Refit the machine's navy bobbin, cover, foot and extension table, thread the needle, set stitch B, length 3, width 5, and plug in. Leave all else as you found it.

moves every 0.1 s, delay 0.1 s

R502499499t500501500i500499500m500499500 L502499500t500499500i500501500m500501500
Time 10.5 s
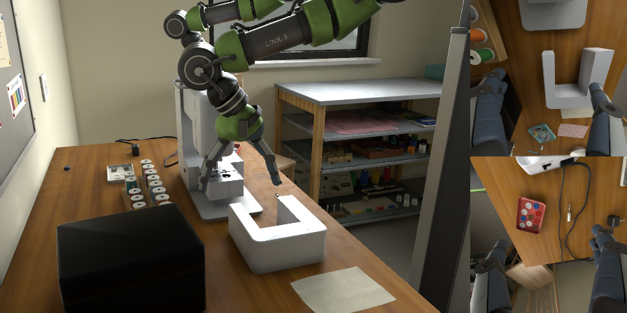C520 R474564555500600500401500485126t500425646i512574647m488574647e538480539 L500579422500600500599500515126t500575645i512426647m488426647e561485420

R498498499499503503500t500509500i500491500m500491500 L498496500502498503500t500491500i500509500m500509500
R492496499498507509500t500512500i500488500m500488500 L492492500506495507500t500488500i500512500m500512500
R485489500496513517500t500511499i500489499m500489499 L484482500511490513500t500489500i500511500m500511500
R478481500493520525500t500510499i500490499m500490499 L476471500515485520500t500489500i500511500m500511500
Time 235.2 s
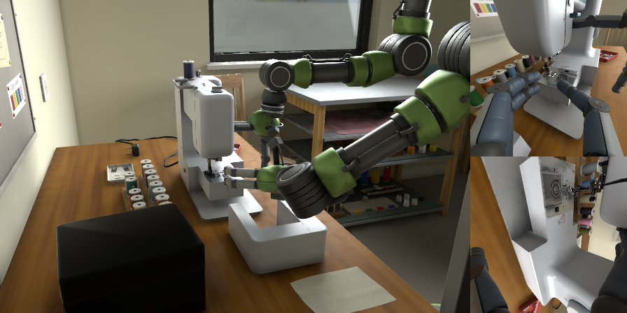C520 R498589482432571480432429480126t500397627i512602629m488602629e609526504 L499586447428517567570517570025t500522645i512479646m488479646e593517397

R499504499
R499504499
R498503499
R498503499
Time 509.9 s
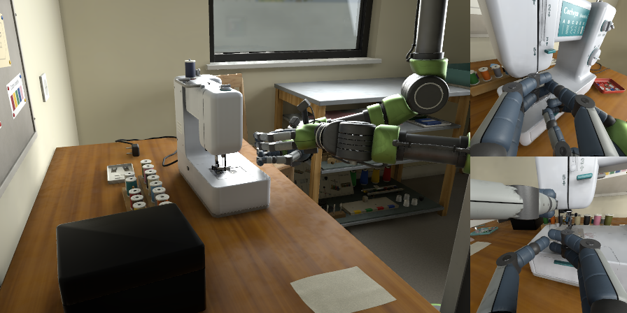C520 R517586471423500436436500577000t500493643i512508644m488508644e626551504 L514572470407517534534500594000t500503644i512496646m488496646e636551396

Rt500515492i500487495m500487495
Rt500515491i500487494m500487494
Rt500514492i500488494m500488494
Rt500514492i500488494m500488494
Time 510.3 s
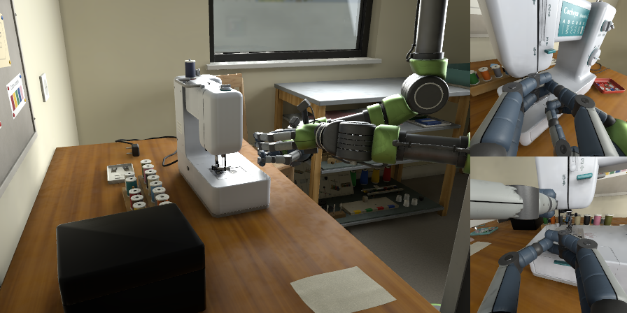C520 R517586471423500436436500577000t500498640i512503643m488503643e626551504 L514572470407517534534500594000t500503644i512496646m488496646e636551396

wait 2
R500500502 L500501499500501500500
R499500505500499500500 L500502499500502500500
R497500508501499499500 L499503498499502500500
R496499509 L498504497499502500500
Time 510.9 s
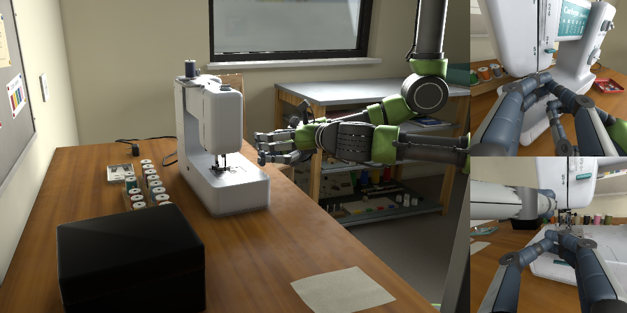C520 R516586472423500436436500577000t500499640i512503643m488503643e625551504 L514573469408517534535500594000t500503644i512496646m488496646e636551396

R496499510502498498500 L497505496499502501500
R496499511502498498500 L497506496499503501500
R495499512502498498500 L497506496498503501500
R496499511502498498500 L496506496498503501500
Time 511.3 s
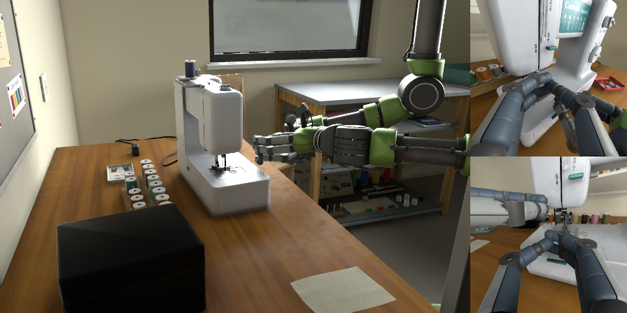C520 R515586475424503435435500576000t500499640i512503643m488503643e623551504 L513574469409517537537501593000t500503644i512496646m488496646e635551397

R496499511502498498500 L496506495498503500500
R496499511502498498500 L496506495499503500500
R495499510502498498500 L496506495499503500500
R494499509502497498500 L495507495498503500500
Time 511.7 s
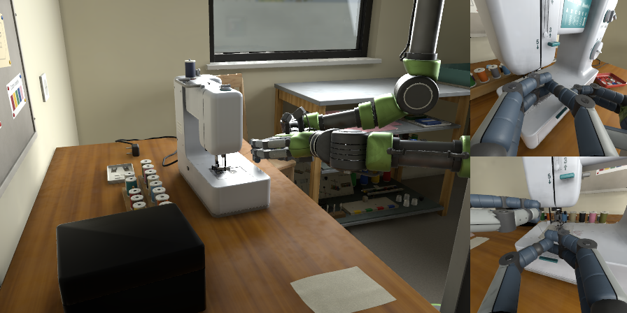C520 R514586478426506433433500574000t500499640i512503643m488503643e620551505 L511576467410517539540503591000t500503644i512496646m488496646e633551397

R492499507502497498500 L495507495498503500500
R490499506 L495506496498503500500
R489500504502498498500 L496506495
R488500503 L496506495499503500500
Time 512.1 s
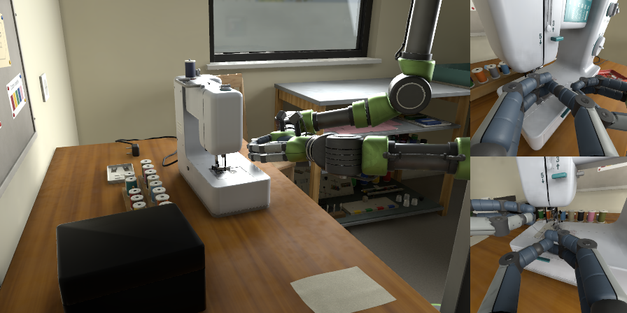C520 R511586481428509431431500572000t500499640i512503643m488503643e616551506 L510579466411518542543505590000t500503644i512496646m488496646e631551398

R487499501502498499500 L497505496
R488499500501498499500 L497504496499502500500
R489499500501498499500 L497504497499502500500
R492500500t500494506i500502504m500502504 L498503497
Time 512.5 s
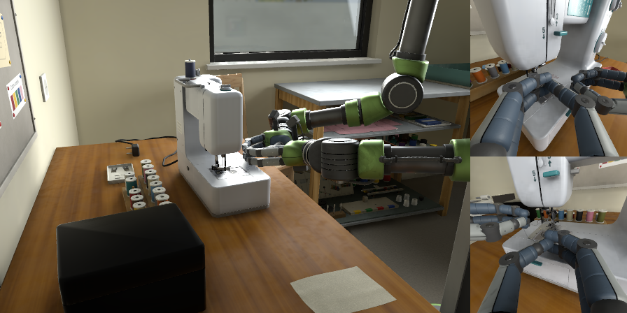C520 R508586482429511430430500571000t500499640i512503643m488503643e611551508 L508581465412519544546506589000t500503644i512496646m488496646e630551398

hold
Rt500497504i500501502m500501502
Rt500505498i500495498m500495498
Rt500510495i500491496m500491496
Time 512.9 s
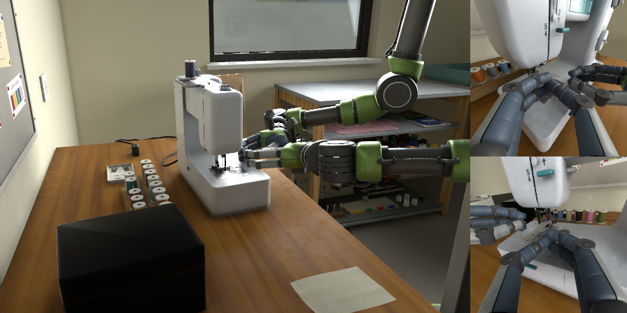C520 R505586482430512429429500570000t500494645i512505647m488505647e609551509 L507582464413519545547507588000t500503644i512496646m488496646e629551399

hold
R500499500t500502499i500498499m500498499 L500499499
R499499500t500501500i500499500m500499500
Rt500501500
Rt500501500
